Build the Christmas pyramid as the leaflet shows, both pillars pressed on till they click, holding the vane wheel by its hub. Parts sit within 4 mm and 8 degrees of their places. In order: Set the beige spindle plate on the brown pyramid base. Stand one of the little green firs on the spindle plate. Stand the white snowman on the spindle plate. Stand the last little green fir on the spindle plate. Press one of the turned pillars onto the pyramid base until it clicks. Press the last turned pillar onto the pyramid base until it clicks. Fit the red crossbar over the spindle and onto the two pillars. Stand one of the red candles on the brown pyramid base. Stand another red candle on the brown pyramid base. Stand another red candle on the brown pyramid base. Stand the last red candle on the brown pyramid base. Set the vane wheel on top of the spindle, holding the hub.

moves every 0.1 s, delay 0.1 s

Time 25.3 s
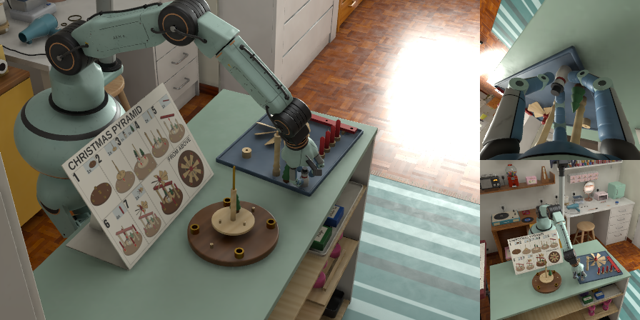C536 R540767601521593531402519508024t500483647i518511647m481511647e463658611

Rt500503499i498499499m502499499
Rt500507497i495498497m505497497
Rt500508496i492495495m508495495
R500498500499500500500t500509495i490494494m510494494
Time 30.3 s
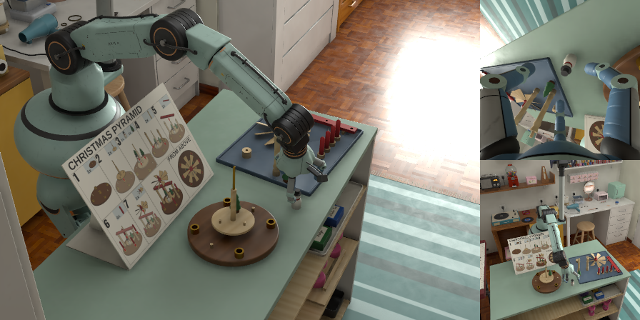C536 R533757580512593535403519483087t500449646i545526646m456526646e459662601

R500501500t500506500i495497500m505497500
R500508499t500512500i490494500m510494500
R500515498501500499500t500512500i490494500m510494500
R500520498t500512500i490494500m510494500
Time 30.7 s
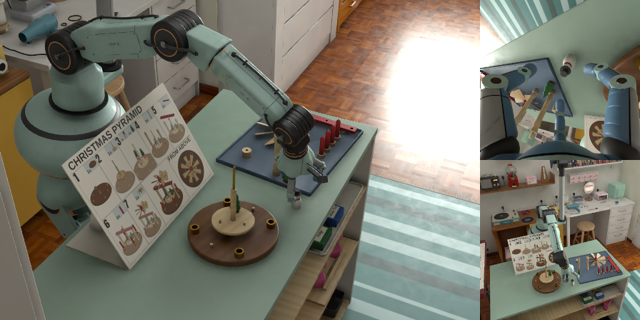C536 R533758580511593535403518483078t500454646i541524646m459524647e460664601

R500522499t500512500i490494500m510494500
R500517500t500512500i490494500m510494500
R500511500t500512500i490494500m510494500
R500505500t500512500i490494500m510494500
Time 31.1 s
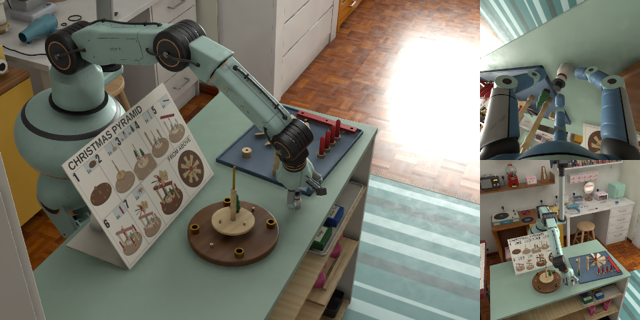C536 R533767579512593536403519484049t500469646i529517647m471517647e461669599

R500503500t500512500i490494500m510494500
Rt500512500i490494500m511494500
Rt500505500i490494500m510494500
Rt500505500i495497500m505497500
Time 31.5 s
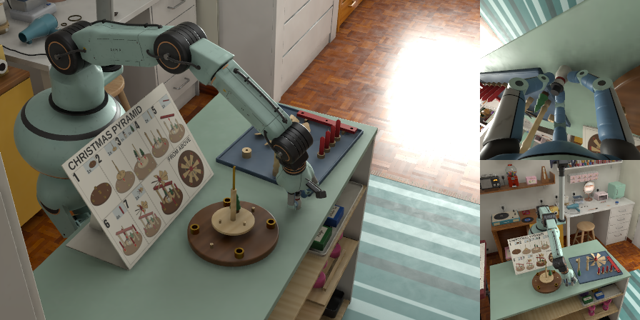C536 R533768579512593536403519484019t500485647i517509647m484509647e461670599

Rt500502499i498499499m502499499
Rt500506497i495498496m506497496
Rt500509495i490495494m511494493
R500499500i489494494m512493493
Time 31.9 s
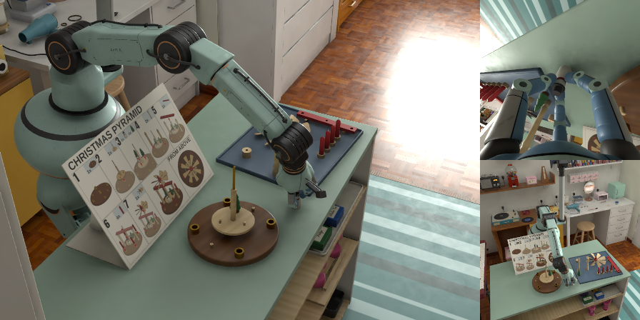C536 R533768579512593536403519484017t500486647i515508647m485509647e461670599

R500490500499498500500t500508496i491494495
R499478499499496500500i492495496
R496464497498491500500
R493454494497486500500
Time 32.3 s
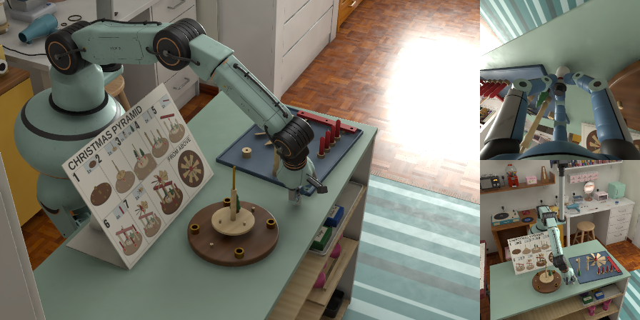C536 R533763579511593535404519481014t500487646i514507646m486509646e460667600

R489449489496481501500
R484449484496477501500
R478454480497474502500i491496496m510492495
R474458476497472502500
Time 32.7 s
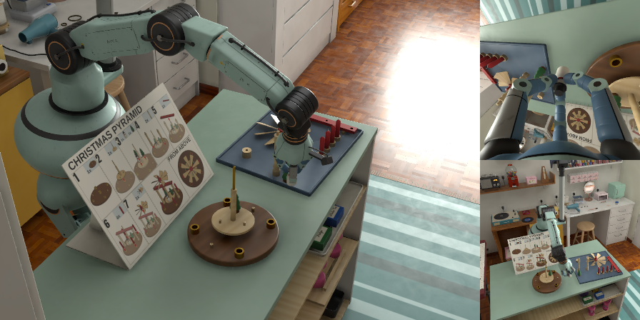C536 R528743574502595532412517455014t500487646i514507646m486509646e457658601

R470465471498471502500
R466472468499472503500
R463481466501474504500
R463490465501476504500
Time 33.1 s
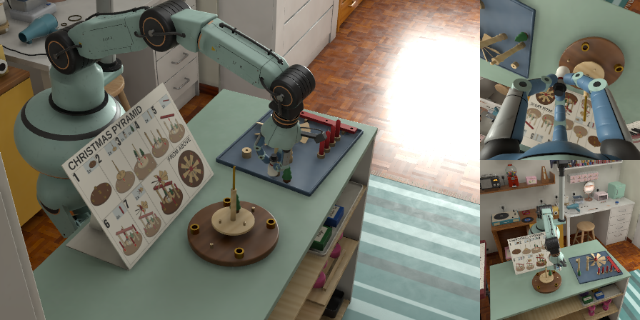C536 R513726560486596525442513419014t500487646i513507646m486508647e453655596

R469504470501481503500i492496496m511492494
R476516478501486502500
R487528488501491502500
R496537496501494502500
